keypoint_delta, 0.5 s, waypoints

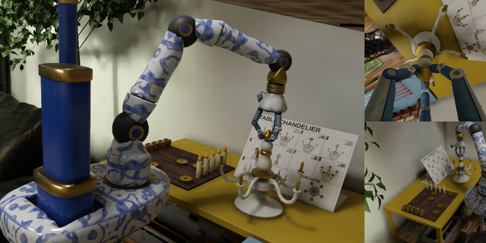R 315 314 1119, -1 100 -1, 97 1 -23, 24, tips 0 -21 146, 18 9 146, -17 9 146. Base. Camera 582, 2 25 97, 100 -7 0

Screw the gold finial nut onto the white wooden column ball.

R499501498538501523464500486t500512495i484493493m514491492 B500500500
